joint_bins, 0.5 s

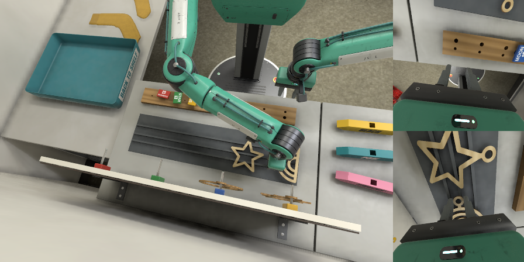R joints 81 -6 -88 61 80 -88 -22, 635 145 37, 2 0 -100, -100 3 -2, 26. L joints 117 41 -122 135 95 -66 -96, 400 163 94, 0 -1 -100, -5 -100 1, 38. Torso joints 618. Base. Camera 822 23 837, -29 -20 -94, -21 97 -14

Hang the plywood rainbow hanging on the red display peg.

146 161 117 191 104 140 115 0 128 128 128 128 128 128 128 87 128 128 128 128
